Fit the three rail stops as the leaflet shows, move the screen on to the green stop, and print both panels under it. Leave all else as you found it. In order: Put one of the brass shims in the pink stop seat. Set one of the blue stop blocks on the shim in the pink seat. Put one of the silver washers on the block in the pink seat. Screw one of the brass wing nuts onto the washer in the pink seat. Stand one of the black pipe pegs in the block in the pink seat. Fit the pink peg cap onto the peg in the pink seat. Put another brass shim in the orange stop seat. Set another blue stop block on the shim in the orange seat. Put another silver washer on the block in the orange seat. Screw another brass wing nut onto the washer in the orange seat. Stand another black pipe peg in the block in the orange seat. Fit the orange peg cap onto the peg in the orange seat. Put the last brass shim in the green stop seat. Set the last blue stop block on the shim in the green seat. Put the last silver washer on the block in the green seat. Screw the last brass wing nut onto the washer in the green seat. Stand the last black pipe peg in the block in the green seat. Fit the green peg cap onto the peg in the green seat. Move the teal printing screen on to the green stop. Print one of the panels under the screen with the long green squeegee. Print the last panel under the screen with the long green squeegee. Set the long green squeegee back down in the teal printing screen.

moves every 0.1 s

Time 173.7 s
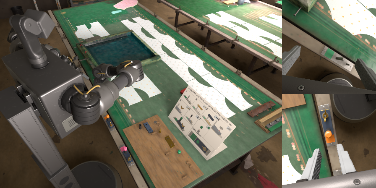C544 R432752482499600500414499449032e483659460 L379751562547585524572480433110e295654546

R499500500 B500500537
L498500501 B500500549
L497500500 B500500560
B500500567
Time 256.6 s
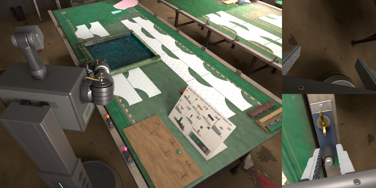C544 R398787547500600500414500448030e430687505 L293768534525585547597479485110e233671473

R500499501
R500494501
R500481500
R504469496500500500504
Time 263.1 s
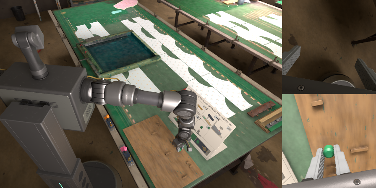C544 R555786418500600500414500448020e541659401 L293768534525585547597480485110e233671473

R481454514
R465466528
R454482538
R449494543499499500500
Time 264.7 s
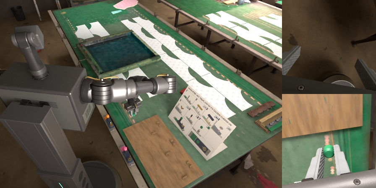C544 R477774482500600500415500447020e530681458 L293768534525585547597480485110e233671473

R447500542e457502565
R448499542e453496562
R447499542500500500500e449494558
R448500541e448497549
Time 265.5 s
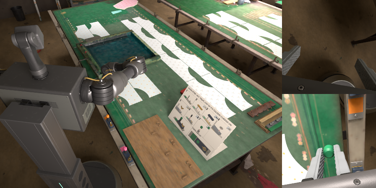C544 R434774517500600499416500445020e489679500 L293768534525585547597480485110e233671473

R448499542e441495524
R448500541e441498518
R448500542
R449500541
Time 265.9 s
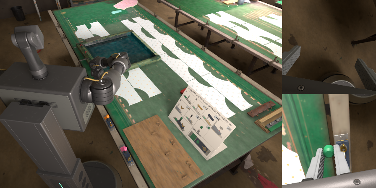C544 R413774535500600499416499445020e464678509 L293768534525585547597480485110e233671473

R453501538501499500500
R460502532
R473504522
R485506513
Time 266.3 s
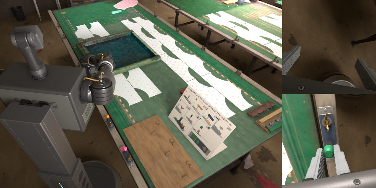C544 R398775546500600499417500445020e439679509 L293768534525585547597479485110e233671473

hold
R500502502
hold
hold
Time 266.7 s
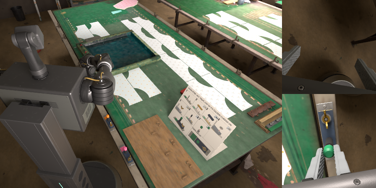C544 R398776548500600500417500445020e436680509 L293768534525585547597480485110e233671473

hold
hold
hold
R501500499
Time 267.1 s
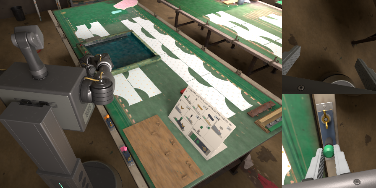C544 R398776547500600500417500445020e436680509 L293768534525585547597479485110e233671473

hold
R500499499
hold
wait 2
R500501500
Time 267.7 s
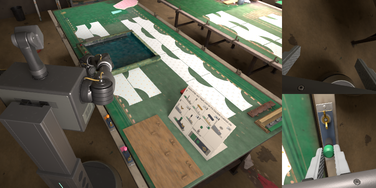C544 R398775547500600500417500445020e436679509 L293768534525585547597479485110e233671473

R500502500
R500503500
R500504500
R500504500
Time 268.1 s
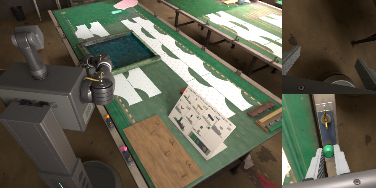C544 R397777547500600500417500445020e435680508 L293768534525585547597479485110e233671473

R500504500
hold
hold
R501501499
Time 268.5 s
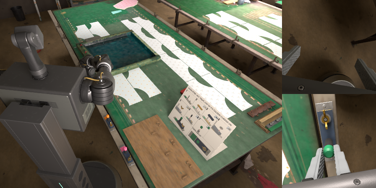C544 R397778548500600500417500445020e435681508 L293768534525585547597479485110e233671473

hold
hold
R501502499
R501504499
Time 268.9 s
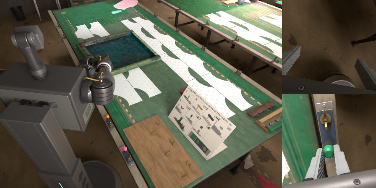C544 R397778548500600500417500445020e435681508 L293768534525585547597479485110e233671473

R501505499
R501505499
hold
hold
hold
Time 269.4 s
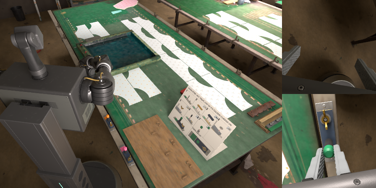C544 R397778548500600500417500445020e434682508 L293768534525585547597479485110e233671473

R501503499500500500512
R501500499
hold
R500497500
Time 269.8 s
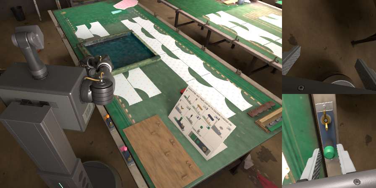C544 R398779547500600500417500445032e435682508 L293768535525585547597479485110e233671473

R500494499
R500490500
R501488500
R501489500
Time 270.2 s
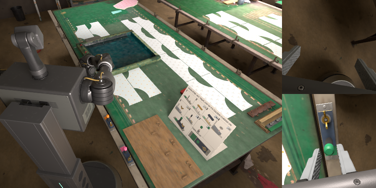C544 R398775547500600500417500445032e437680509 L293768534525585547597479485110e233671473

hold
R500497500
hold
R500500499500500500468
hold
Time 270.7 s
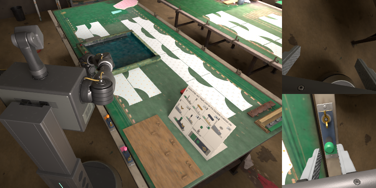C544 R398774547500600500417500445032e438679509 L293768534525585547597479485110e233671473

R500500500
hold
hold
hold
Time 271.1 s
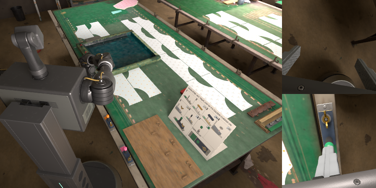C544 R398774547500600500417500445000e437679509 L293768534525585547597479485110e233671473

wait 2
R500502500
R500505500
R500506499
R500506500
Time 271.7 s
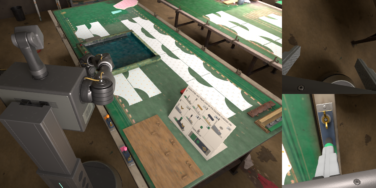C544 R398775547500600500417500445000e437679509 L293768534525585547597479485110e233671473

R500507500
R501509500
R501511500
R501513500499500500500
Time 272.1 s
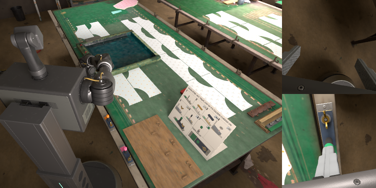C544 R398775547500600501417501445000e436680509 L293767534525585547597479485110e233671473

hold
R500513500
hold
hold
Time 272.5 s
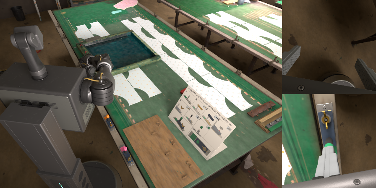C544 R398775547500600500417500445000e435680508 L293767534525585547597480485110e233671473

R500508500
R500503500
R500499500
R500495500500500500532e504494501
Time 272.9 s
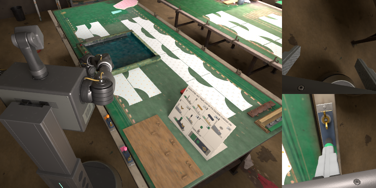C544 R398775547500600500417500445000e436680509 L293768534525585547597479485110e233671473

R500494500e503492501
hold
hold
hold
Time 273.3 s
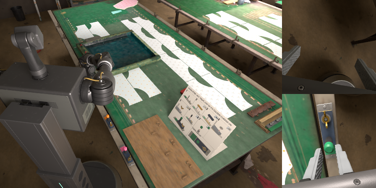C544 R397773547500600500417500445032e437678509 L293767534525585547597479485110e233671473

hold
R500501500
R500505499
R500509499
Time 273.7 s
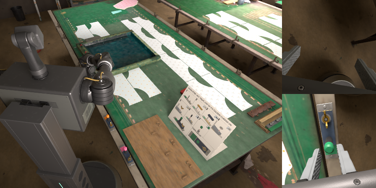C544 R397774547500600500417500445032e436678509 L293768534525585547597479485110e233671473

R500512500
R501512501
hold
R500503500
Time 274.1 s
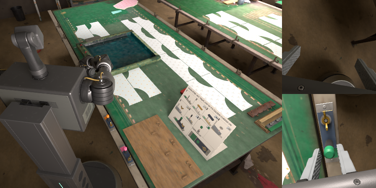C544 R398779547500600500417500445032e435681508 L293768534525585547597479485110e233671473

hold
R500500500500500500468
hold
hold
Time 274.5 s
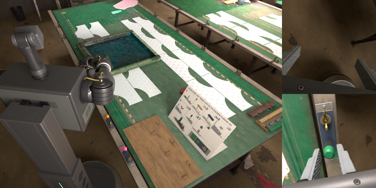C544 R398779547500600500417500445026e434681508 L293768534525585547597479485110e233671473

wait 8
R500499500
hold
hold
R500499500500500501512
hold
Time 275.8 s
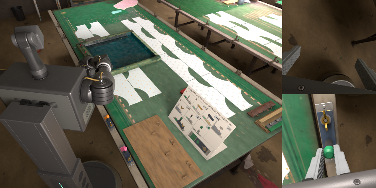C544 R398779547500600500417500445020e434681508 L293768534525585547597479485110e233671473

hold
hold
hold
hold
R501495500
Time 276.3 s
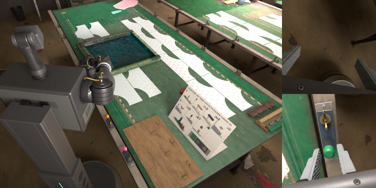C544 R397778547500600500417500445032e435681508 L293768534525585547597479485110e233671473

R501487499
R500480500
R500479500
R500484500
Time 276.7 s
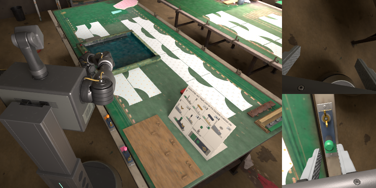C544 R398771547500600500417500445032e438677510 L293768534525585547597479485110e233671473

hold
hold
hold
B501500501
B506500506
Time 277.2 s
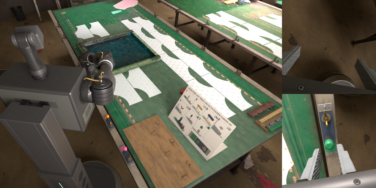C544 R397770547500600500417500445032e438676510 L293768534525585547597479485110e233671473

B517500517
R500500501 B529501531
R499502503 L499502503 B540502542
R498502503 B551502552
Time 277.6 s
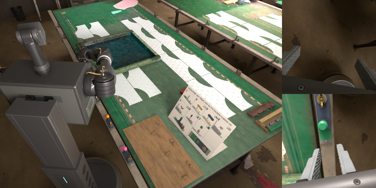C544 R388770559499600500421500438032e431676525 L285767537521585549598480493110e229671471

L498502501 B558503557
B563504564
R499500500 B566504568
B567504567
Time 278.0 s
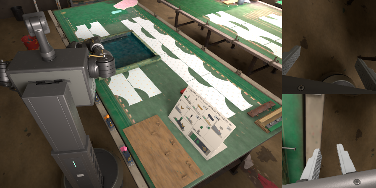C544 R362770584500600500434499425032e411676559 L264767544512585552597480511110e222671468

B564504564
B560504560
B554503553
B545502545
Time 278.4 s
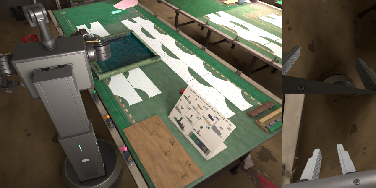C544 R332770604500600499449499414032e385676587 L244768547502585553594479529110e216671464

R501499499501500500500 B535502535
R502499499 B523501523
L502498499 B510501509
R504498499
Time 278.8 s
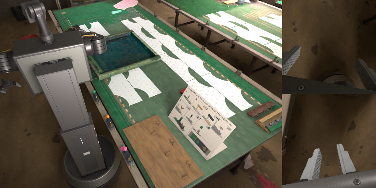C544 R319771610500600500455500411032e373676598 L235768547499585553591479535110e214671463

L503497499
hold
hold
R498501501
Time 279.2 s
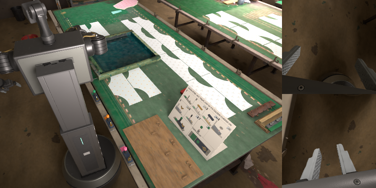C544 R320770610500600500455500411032e374676598 L236767546498585553591480535110e214671463

hold
hold
hold
hold
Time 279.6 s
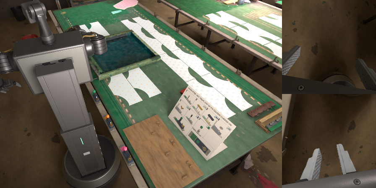C544 R319770610500600500455500410032e373676598 L236767546498585553591479535110e214671463

hold
R515500498500499499468 B500500500
R533500495499499498500
R551500493498498497500
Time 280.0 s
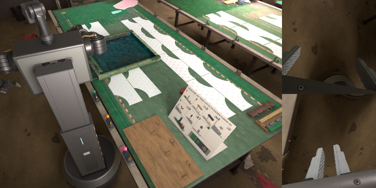C544 R325770609501600500456501410013e379676602 L235768546499585553591479535110e214671463

R562500491498497497500e550494528
R567500490498497496500e549490525
R569499489497497495500e549491521
R568499489497496494500e546486517
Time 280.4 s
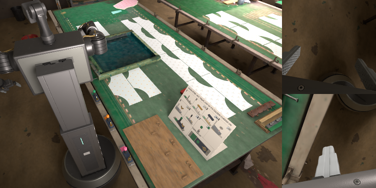C544 R351770605506600498460500408000e400673612 L236767546498585553591479535110e214671463

R569500489497496494500e544485514
R569500489497496494500e541491510
R569500490497496493500e543496507
R569500490497495493500e544497505
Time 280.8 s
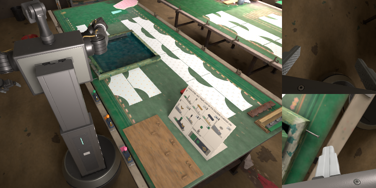C544 R379770600515599495465500406000e418669616 L235768546498585553591479535110e214671463

R567500490498495493500e543497503
R568500490498495493500e543497501
R568499490498496493500e543496499
R567499490498496493500
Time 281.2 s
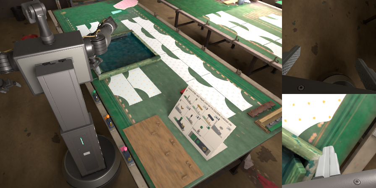C544 R407770596524597493472500404000e437668617 L235768546498585553591479535110e214671463

R568499490498495492500
R569500490498495492500
R569500490498495492500
R568499490498495492500e542497488
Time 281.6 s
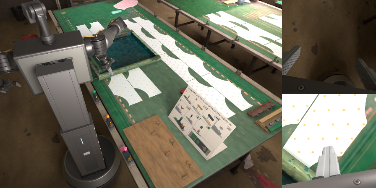C544 R435769591535594493478500402000e455668613 L235768546498585553591479535110e214671463

R568499490498495492500e542496486
R568499490499495492500e543497483
R568499490499495492500e545499479
R567499491499495492500e545499476
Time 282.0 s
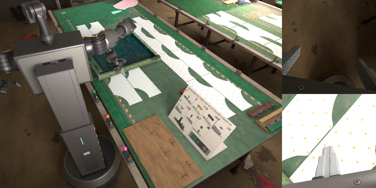C544 R462769587545589494486500401000e473666606 L235767546498585553591479535110e214671463

R569499491499495492500e548500470
R568499491500495493500
R568498490500495493500
R567499490500495492500e546498458
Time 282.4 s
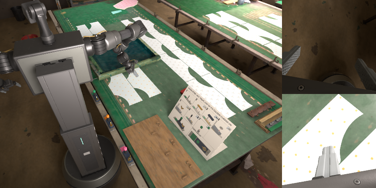C544 R491769583554584496493500400000e493666591 L235768546498585553591479535110e214671463

R566499491500495493500e544500450
R566499491500495493500e543499445
R567499491500495493500e537495445
R568498491501496493500
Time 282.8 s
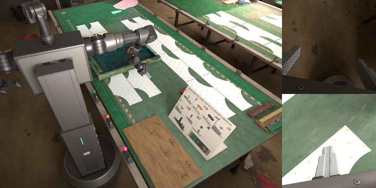C544 R518769579562578499499499400000e510665570 L236768546498585553591479535110e214671463

R568497492501496493500
R566499493501496494500
R566500492501495495500
R567502493501495495500
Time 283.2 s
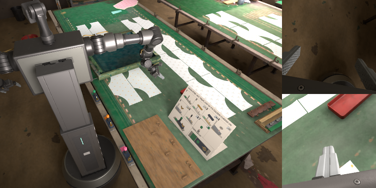C544 R546768575569572502504499400000e518659554 L235768546498585553591479535110e214671463

R565505493501496495500e503495494
R560510495501497496500e498504509
R555514496501497497500e495512516
R539517499501497499500
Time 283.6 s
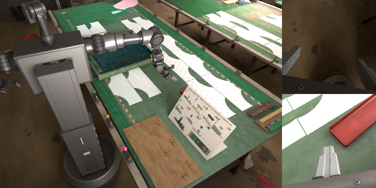C544 R572771571574567506509499400000e517660555 L236768546498585553591479535110e214671463

R522516500501498500500
R509512501
hold
hold
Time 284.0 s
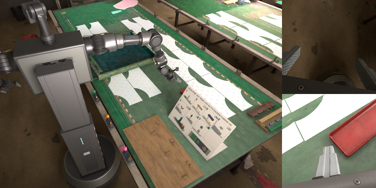C544 R578775571574567508510500401000e515665559 L236767546498585553591480535110e214671463

hold
hold
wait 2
R499501500
hold
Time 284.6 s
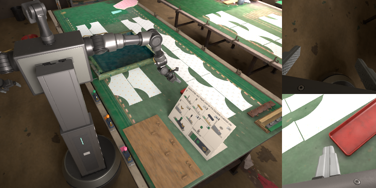C544 R578775571574567508510500401000e515665559 L235768546498585553591479535110e214671463

hold
hold
R504513501
R508527503e490533512
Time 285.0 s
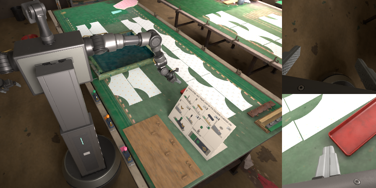C544 R579779571574567508511500401000e515667560 L235768546498585553591479535110e214671463

R508536504
R508538501
R507533498
R507525492
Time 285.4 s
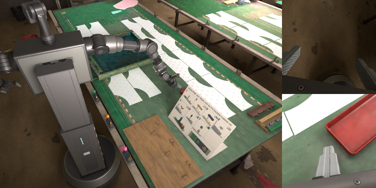C544 R582793571574567508510500401000e509685564 L236768547498585553591480535110e214671463

R509512487
R510504485
R513499483
R512500481
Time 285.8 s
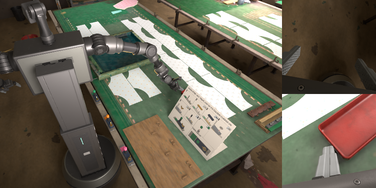C544 R586795565574567508510500401000e507690561 L235768546498585553591479535110e214671463

R513500481
R512500482
R508500488
hold
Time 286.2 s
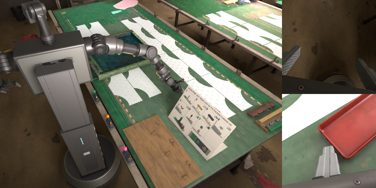C544 R590795560574567508511500401000e508692558 L235768546498585553591479535110e214671463

R501500499
hold
hold
R492493504
R482484508
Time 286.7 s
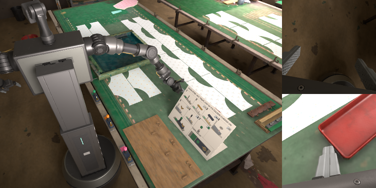C544 R589794560574567508510500401000e508691559 L236768546498585553591480535110e214671463

R470470512500498500500
R461460512500496501500
R455452512500492502500
R451453514500488503500
